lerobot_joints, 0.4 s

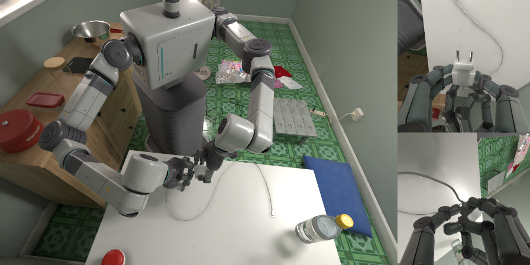R joints 49 60 -29 96 -81 89 86, 540 -270 104, 3 57 -82, -47 73 49, 0, tips 0 -14 140, 12 16 146, -12 -21 107. L joints 104 -13 -98 41 -62 79 19, 552 -238 107, -18 -29 -94, 84 -54 0, 33, tips 0 25 145, 12 -25 146, -12 -25 146. Torso joints 204. Camera 747 -425 697, -45 39 -80, 63 78 3
{"right_j1.pos": 48.6, "right_j2.pos": 60.2, "right_j3.pos": -29.2, "right_j4.pos": 95.7, "right_j5.pos": -80.5, "right_j6.pos": 89.4, "right_j7.pos": 86.1, "right_grip.pos": 0, "right_thumb_x.pos": 0.0, "right_thumb_y.pos": -13.7, "right_thumb_z.pos": 140.0, "right_index_x.pos": 11.5, "right_index_y.pos": 16.3, "right_index_z.pos": 146.4, "right_middle_x.pos": -11.5, "right_middle_y.pos": -20.8, "right_middle_z.pos": 106.5, "left_j1.pos": 103.7, "left_j2.pos": -12.9, "left_j3.pos": -98.4, "left_j4.pos": 41.4, "left_j5.pos": -62.2, "left_j6.pos": 79.1, "left_j7.pos": 18.9, "left_grip.pos": 26, "left_thumb_x.pos": 0.0, "left_thumb_y.pos": 24.9, "left_thumb_z.pos": 144.8, "left_index_x.pos": 11.5, "left_index_y.pos": -24.9, "left_index_z.pos": 146.5, "left_middle_x.pos": -11.5, "left_middle_y.pos": -24.9, "left_middle_z.pos": 146.2, "t1.pos": 203.6}

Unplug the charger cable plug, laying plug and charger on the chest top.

{"right_j1.pos": 48.5, "right_j2.pos": 60.1, "right_j3.pos": -29.3, "right_j4.pos": 95.6, "right_j5.pos": -80.7, "right_j6.pos": 89.2, "right_j7.pos": 86.2, "right_grip.pos": 0, "right_thumb_x.pos": 0.0, "right_thumb_y.pos": -3.7, "right_thumb_z.pos": 139.0, "right_index_x.pos": 11.5, "right_index_y.pos": 6.3, "right_index_z.pos": 145.4, "right_middle_x.pos": -11.5, "right_middle_y.pos": -20.8, "right_middle_z.pos": 106.0, "left_j1.pos": 103.7, "left_j2.pos": -12.9, "left_j3.pos": -98.4, "left_j4.pos": 41.4, "left_j5.pos": -62.2, "left_j6.pos": 79.1, "left_j7.pos": 18.9, "left_grip.pos": 14, "left_thumb_x.pos": 0.0, "left_thumb_y.pos": -2.6, "left_thumb_z.pos": 132.7, "left_index_x.pos": 11.5, "left_index_y.pos": -2.6, "left_index_z.pos": 138.7, "left_middle_x.pos": -11.5, "left_middle_y.pos": -2.6, "left_middle_z.pos": 138.4, "t1.pos": 203.6}
